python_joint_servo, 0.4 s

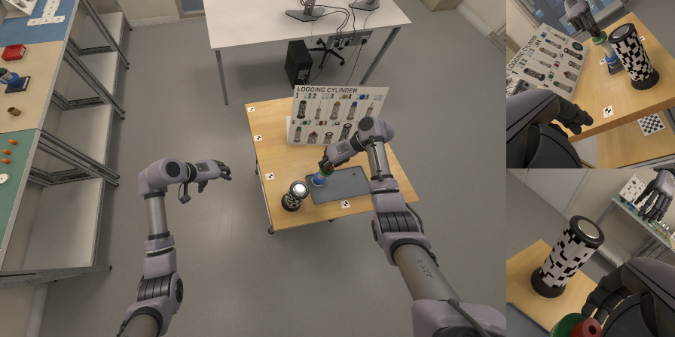R joints 27 27 69 61 -103 -95, 490 -392 1061, 1 0 -100, -4 100 0, 35, tips 15 22 124, 23 71 125, 5 71 125, -11 40 66, -27 38 60. L joints 19 2 86 -143 91 113, 495 80 1104, 0 0 -100, -31 95 0, 96, tips 15 12 123, 26 -105 124, 5 -106 125, -16 -106 122, -40 -102 103. Torso joints 712. Base. Head -11 66. Camera 218 -12 1802, 40 -8 -91, -20 -98 0
right.servo_j([0.479, 0.477, 1.200, 1.073, -1.804, -1.653])
right.gripper.move(0.035)
right.move_thumb(0.015, 0.022, 0.124)
right.move_index(0.023, 0.071, 0.125)
right.move_middle(0.005, 0.071, 0.125)
right.move_ring(-0.011, 0.040, 0.066)
right.move_little(-0.027, 0.038, 0.060)
left.servo_j([0.325, 0.031, 1.493, -2.502, 1.584, 1.969])
left.gripper.move(0.096)
left.move_thumb(0.015, 0.012, 0.123)
left.move_index(0.026, -0.105, 0.124)
left.move_middle(0.005, -0.106, 0.125)
left.move_ring(-0.016, -0.106, 0.122)
left.move_little(-0.040, -0.102, 0.103)
torso.move(0.712)
base.move(0.000, 0.000, 0.000)
head.move(-0.198, 1.149)

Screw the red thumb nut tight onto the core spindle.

right.servo_j([0.588, 0.419, 1.054, 0.956, -1.941, -1.900])
left.servo_j([0.327, 0.032, 1.490, -2.499, 1.584, 1.969])
